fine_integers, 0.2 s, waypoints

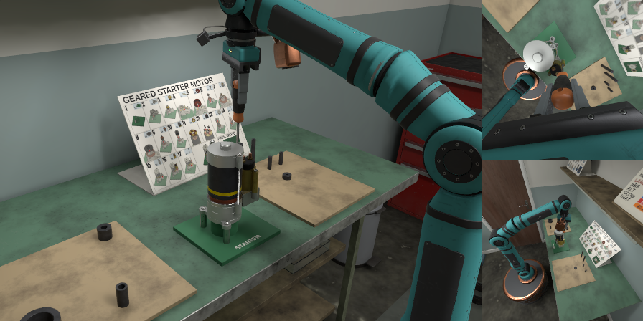R 593 -61 343, 0 1 -100, 85 -53 -1, 31. Base. Camera 8 739 654, 52 -73 -44, -80 -59 4
59276,-6126,34279,-27413,-15211,19,3124,0,0,0

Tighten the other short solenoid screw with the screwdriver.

59168,-6155,34367,-22302,-22128,-26,2158,0,-23,-1
